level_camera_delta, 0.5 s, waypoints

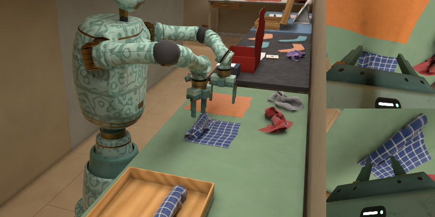R 150 619 1474, 0 100 0, 72 0 70, 53. L 278 623 1646, 0 100 0, 93 0 -37, 98. Base. Camera 1512, 0 38 93, 100 0 0

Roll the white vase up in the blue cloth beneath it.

R492507522500463500506 L505505506500499500509 B500500500
